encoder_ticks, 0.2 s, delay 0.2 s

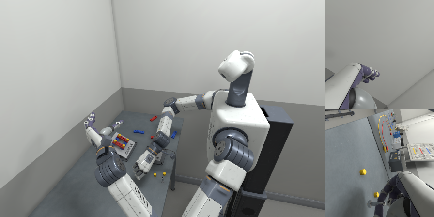R joints 66 20 -96 111 21 -45 12, 465 124 54, 57 12 -81, -2 99 14, 0, tips 18 36 106, 19 54 107, 7 44 70, -10 40 62, -21 40 56. L joints 29 39 1 114 97 -44 58, 543 188 426, 3 -99 13, -99 -5 -14, 96, tips 15 12 123, 21 -106 124, 4 -106 125, -13 -107 122, -28 -104 102. Torso joints 771. Camera 204 693 784, 19 -86 -48, -97 -22 0
2804,2278,959,3314,2288,1540,2186,0,18,36,106,19,54,107,7,44,70,-10,40,62,-21,40,56,2373,2487,2063,3344,3154,1545,2704,96,15,12,123,21,-106,124,4,-106,125,-13,-107,122,-28,-104,102,771

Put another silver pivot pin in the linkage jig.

2828,2429,982,3436,2317,1530,2179,0,18,39,104,20,51,106,7,44,66,-10,41,58,-21,41,53,2373,2487,2064,3344,3155,1545,2704,96,15,12,123,21,-106,124,4,-106,125,-13,-107,122,-28,-104,102,771
